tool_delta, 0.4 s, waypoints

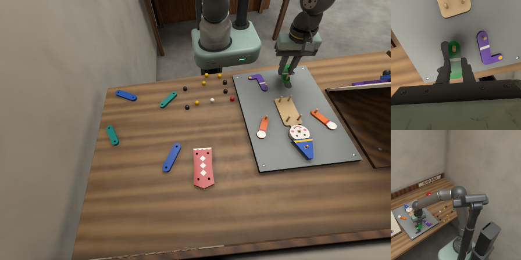R 269 451 487, -1 100 0, -100 -1 8, 21. Camera 517, -8 86 51, 100 9 0

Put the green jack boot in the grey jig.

R491481524501500490479
